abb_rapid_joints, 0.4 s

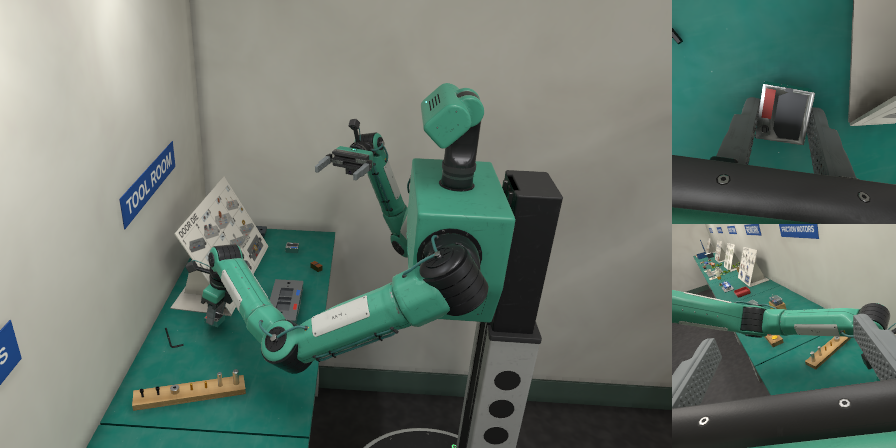R joints 5 35 42 143 -62 79 -16, 347 -270 437, 40 91 -7, 92 -40 -3, 110. L joints 56 -1 -63 67 -141 87 39, 672 -88 49, 23 -7 -97, -30 -95 0, 40. Torso joints 674. Base. Camera 247 1253 1071, 6 -88 -46, -100 -8 3
T_ROB_R: MoveAbsJ [4.6,34.8,42.3,143.2,-61.5,78.6,-15.5], vmax, fine, tool0;
T_ROB_R: g_MoveTo 110.0;
T_ROB_L: MoveAbsJ [56.1,-0.6,-63.3,67.3,-140.6,86.8,38.8], vmax, fine, tool0;
T_ROB_L: g_MoveTo 39.7;
Set_torso [673.7];
Set_base [0.0,0.0,0.0];

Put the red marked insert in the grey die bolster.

T_ROB_L: MoveAbsJ [56.8,0.1,-66.3,78.0,-132.4,91.6,20.2], vmax, fine, tool0;
T_ROB_L: g_MoveTo 0.5;
Set_base [-0.2,0.2,0.0];
